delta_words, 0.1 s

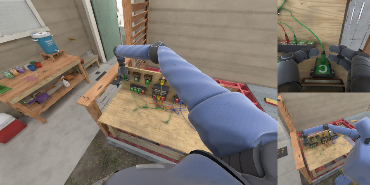R -170 688 862, 0 100 6, -94 -2 34, 25, tips 0 -24 159, 15 23 160, -15 23 160. Camera 920, 0 72 69, 100 0 0

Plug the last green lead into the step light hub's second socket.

R left 2 up 2 near 5 ccw 1t500499500i500501501
